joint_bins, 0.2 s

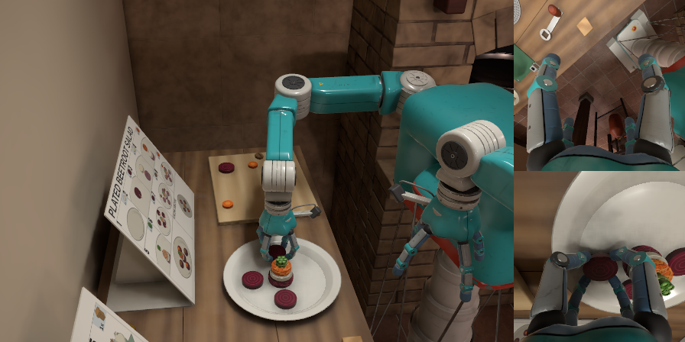R joints 89 33 -84 89 91 -78 35, 468 -74 34, -1 0 -100, 78 62 -1, 41, tips 0 -26 123, 28 0 123, 0 29 123, -28 0 123. L joints 105 87 -65 131 -55 98 -19, 299 274 277, 0 0 -100, 0 -100 0, 126, tips 0 73 123, 73 0 123, 0 -73 123, -73 0 123. Torso joints 376. Base. Camera 730 781 835, -20 -82 -54, -97 24 0

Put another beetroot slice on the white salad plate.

128 126 122 127 128 134 128 53 128 128 128 128 128 128 128 128 128 128 128 128 128 128 128 128 128 128 128 255 128 128 128 128 128 128 128 128 128 128 128 128 128 128 128 128
